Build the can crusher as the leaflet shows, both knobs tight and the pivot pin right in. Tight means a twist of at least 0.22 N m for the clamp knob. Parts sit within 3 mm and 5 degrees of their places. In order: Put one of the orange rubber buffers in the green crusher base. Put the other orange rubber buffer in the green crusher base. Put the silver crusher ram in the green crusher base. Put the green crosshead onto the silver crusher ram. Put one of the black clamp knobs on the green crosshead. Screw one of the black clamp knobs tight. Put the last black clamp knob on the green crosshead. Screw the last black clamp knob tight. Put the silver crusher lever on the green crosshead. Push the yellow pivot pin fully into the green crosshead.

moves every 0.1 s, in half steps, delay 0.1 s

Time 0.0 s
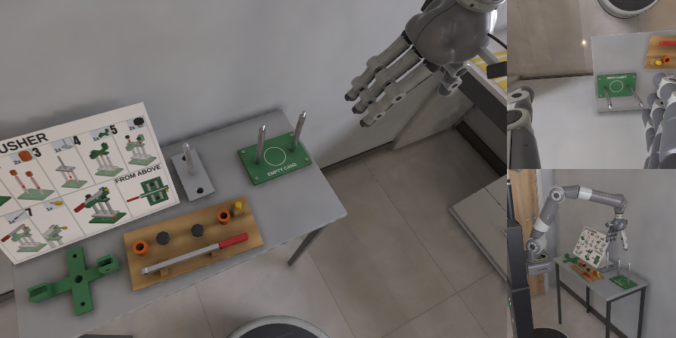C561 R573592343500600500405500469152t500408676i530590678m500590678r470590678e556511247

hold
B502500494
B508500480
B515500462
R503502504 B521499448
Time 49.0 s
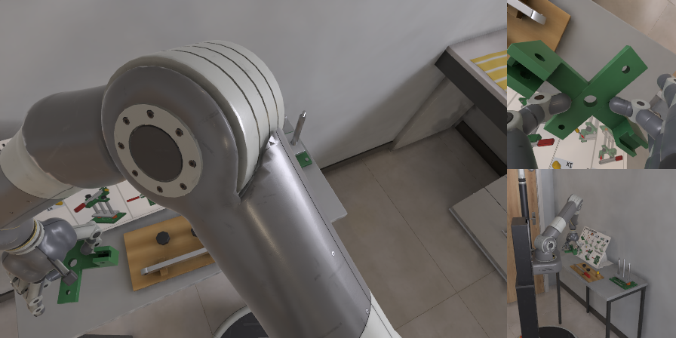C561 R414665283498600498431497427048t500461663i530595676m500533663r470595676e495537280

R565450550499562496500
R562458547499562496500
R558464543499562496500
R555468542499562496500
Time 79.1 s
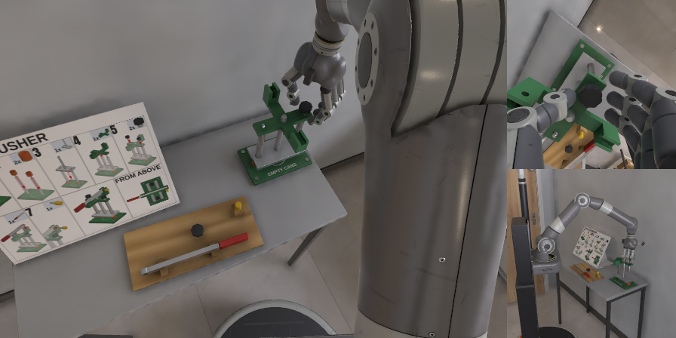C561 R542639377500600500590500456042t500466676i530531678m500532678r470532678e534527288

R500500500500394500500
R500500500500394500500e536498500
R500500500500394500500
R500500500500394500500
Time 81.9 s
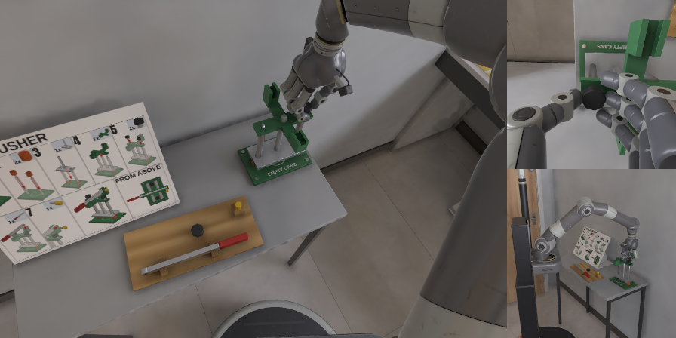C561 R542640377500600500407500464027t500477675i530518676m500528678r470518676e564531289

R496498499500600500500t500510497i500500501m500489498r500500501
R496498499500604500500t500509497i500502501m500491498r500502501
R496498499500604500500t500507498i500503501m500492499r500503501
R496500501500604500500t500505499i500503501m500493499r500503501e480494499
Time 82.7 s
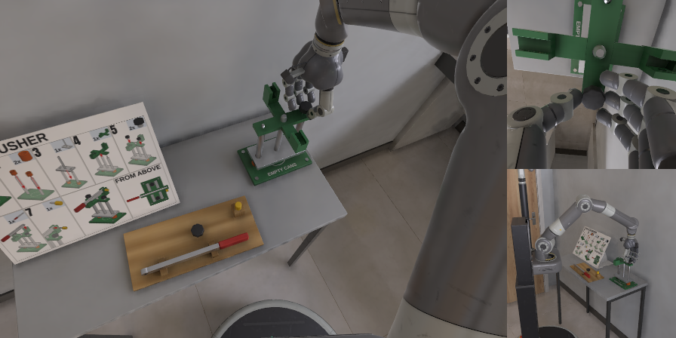C561 R542640377500600500459500591029t500475676i530520677m500527678r470519677e554528289

R500500500500606500500m500495499
R500500500500606500500t500505499i500499500
R500500500500606500500t500507498m500494499r500499500
R500500502500608500500i500498499m500494498
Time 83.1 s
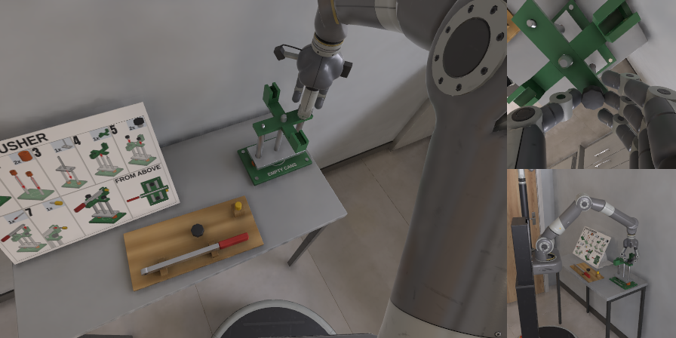C561 R541640377500600500539500592029t500475676i530521678m500527678r470521677e547527288

R500500502500608500500t500507497m500493498r500498499
R500500502500606500500t500507498r500499500
R502500500500606498500t500506498
R502500500500608498500t500507498
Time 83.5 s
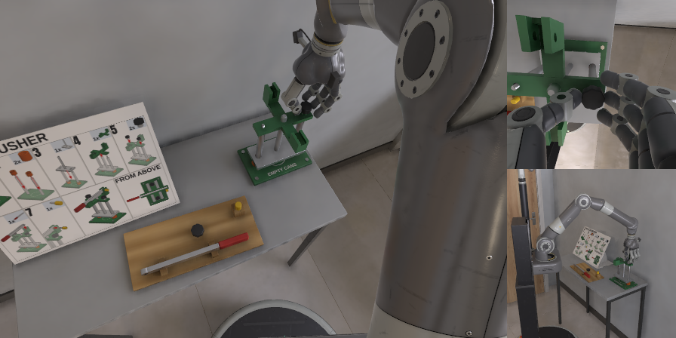C561 R541640377499600500594500534028t500475676i530520677m500527678r470520677e540527288

R502500500500608500500e478504502
R502500500500606500500
R502500500500606500500
R502500500500608500500
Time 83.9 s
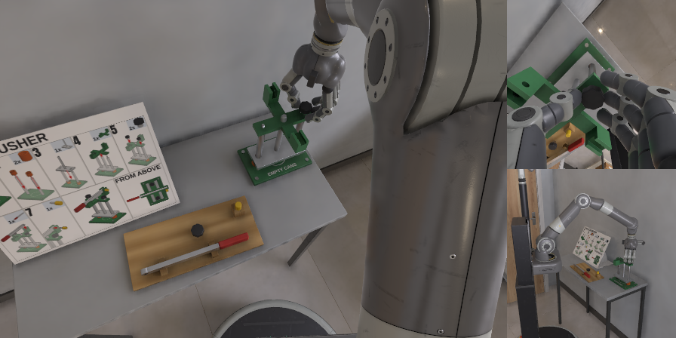C561 R541640377500600500589500454028t500475676i530520677m500527678r470520677e534528289

R502500500500608500500
R502500498500606500500t500506499m500494499
R502500498500594500500
R502500498500574500500
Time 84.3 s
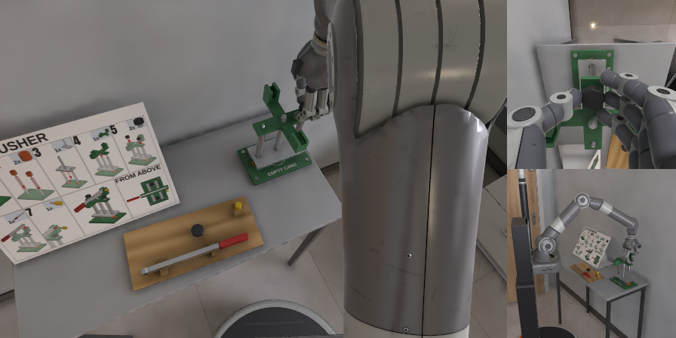C561 R541640377500600500527500404028t500475676i530520677m500527678r470520677e527529289

R500502498500546500500t500503499m500497499
R500502498t500500499m500500499
Rt500498500i500502500m500502500r500502500
R500500500498500500500t500497500i500503500m500503500r500503500
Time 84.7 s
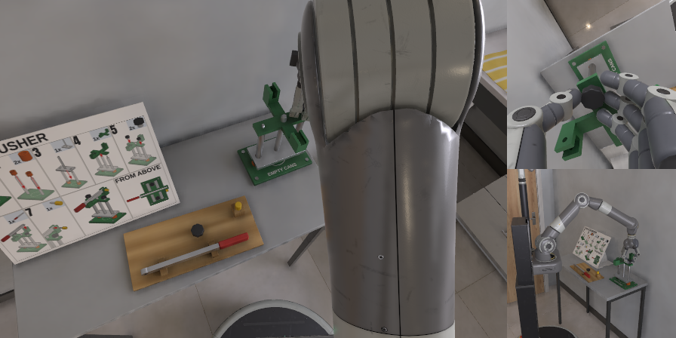C561 R541640377500600501489501401030t500474676i530520677m500527678r470520677e523530289

R500500500t500497500i500505500m500504500r500505500
Rt500493500i500508501m500506500r500509501
Ri500508501m500503500r500508501
Rt500496500i500506501m500501500r500506501
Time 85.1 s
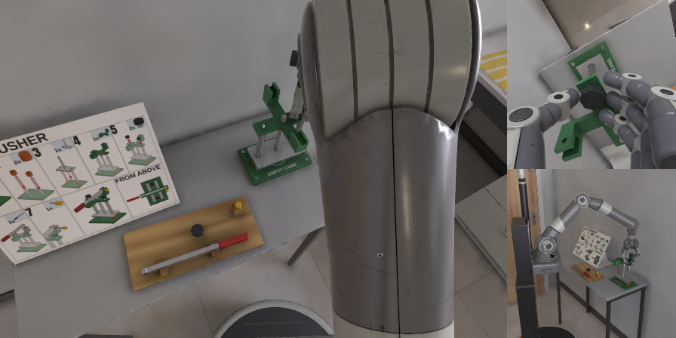C561 R541640377500600500489500401038t500470676i530525677m500531678r470525678e523531289

Rm500499500
Rr500502500
R500498498500488500500i500502500
R501496496500466500500
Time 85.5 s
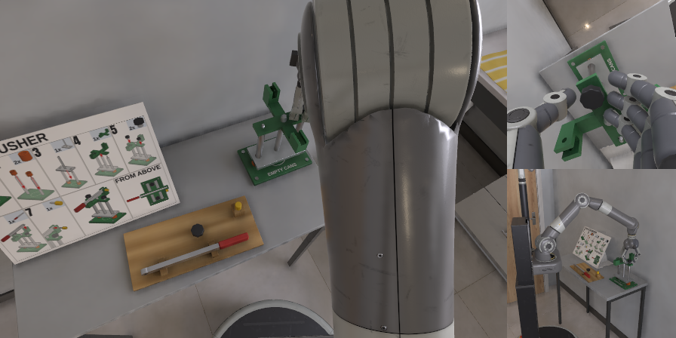C561 R541640377500600500491500400042t500466676i530530678m500532678r470531678e523531289

R501496496500438500500i500501500
R502496500502412500500
R502498502502398500500
R500500500500394500500
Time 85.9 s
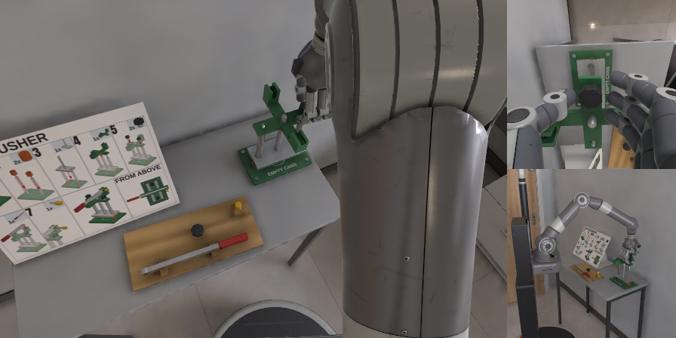C561 R542639377500600500543500410042t500466676i530532678m500532678r470531678e527529288

R500500500500394500500
R500500502500394500500e538494500
R500498500500394500500
R502498500500394500500
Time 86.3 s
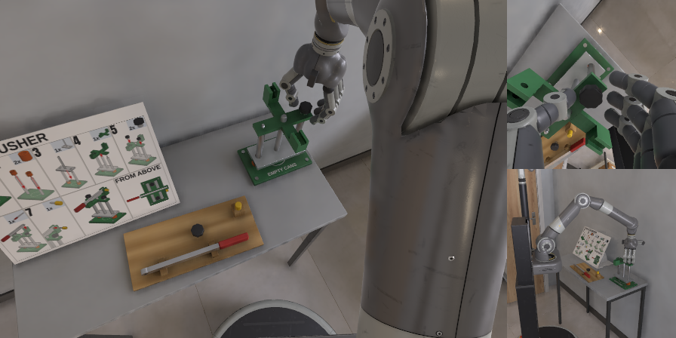C561 R542640377500600500595500470042t500466676i530532678m500532678r470531678e535527288

R500500500500394500500
R500502500500394500500
R500500502500394500500
R500500500498392500500
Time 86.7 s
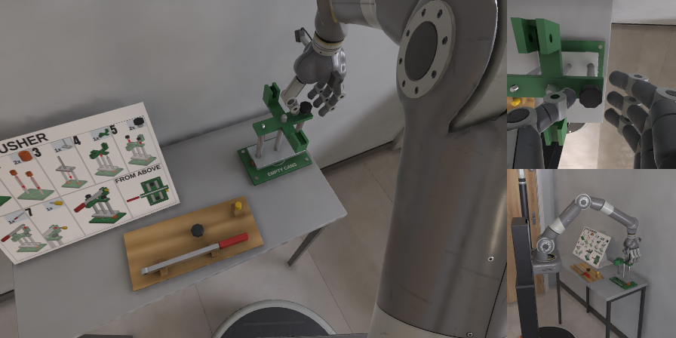C561 R542640377500600501587500550042t500466676i530532678m500532678r470531678e541527288

R500500500498392500500
R500500500500394500500
R500500500500394500500
R498500500500394500500
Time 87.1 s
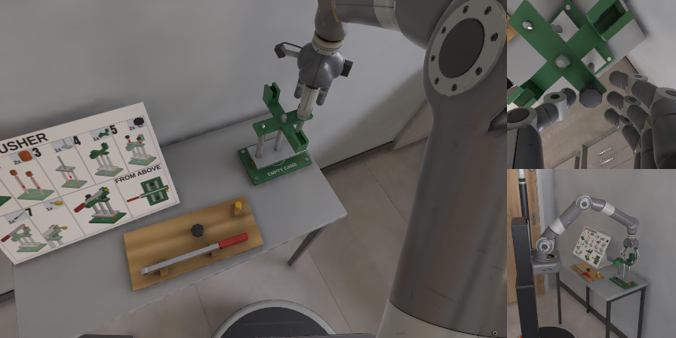C561 R542640377500600500522500597042t500466676i530532678m500532678r470531678e547527288

R498500500500394500500
R500500500500394500500
R500500498500394500500e535506502
R500500498500396500500
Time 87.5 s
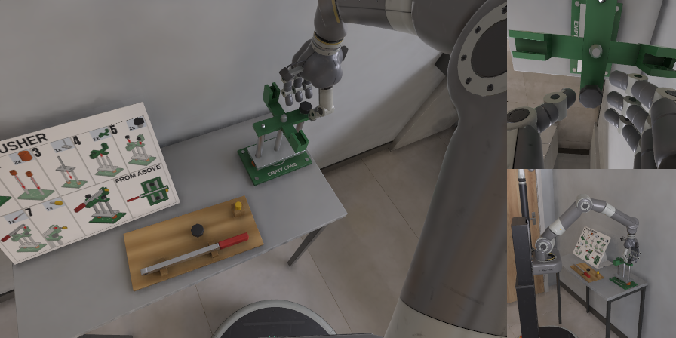C561 R541640377500600500444500583042t500466676i530532678m500532678r470531678e553528289

R500500500500398500500
R498500500500400500500
R500500500500398500500
R502500498500398500500
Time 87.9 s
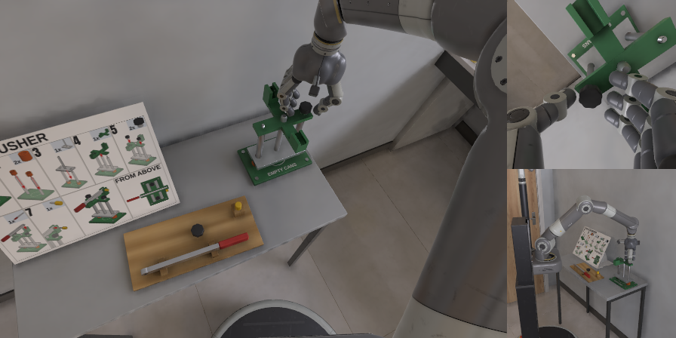C561 R541640377500600501402500518042t500466676i530532678m500532678r470531678e560529289

R502500498500406500500t500506500i500495500m500494500r500495500
R500504500500424500500
R502506502500446500500t500506500i500495500m500494500r500495500
R502502502500474498500t500505500i500495500m500495500r500495500
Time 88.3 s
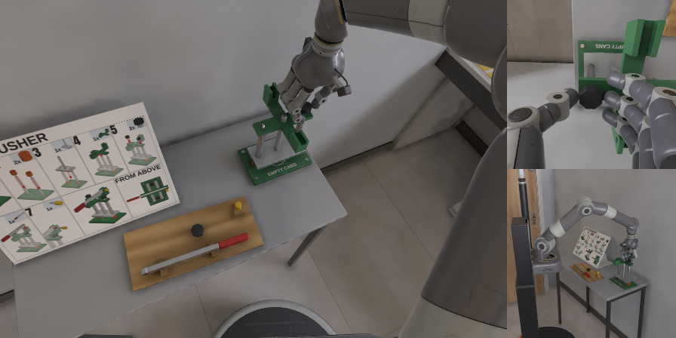C561 R541640377500600500411500455033t500471676i530528678m500527678r470527678e564531289

Rt500502499i500499500m500499499r500499499
R500500500500500500500t500510497i500496499m500494498r500495499
Rt500518493i500493498m500490497r500492498
Rt500520492i500492497m500489496r500491497
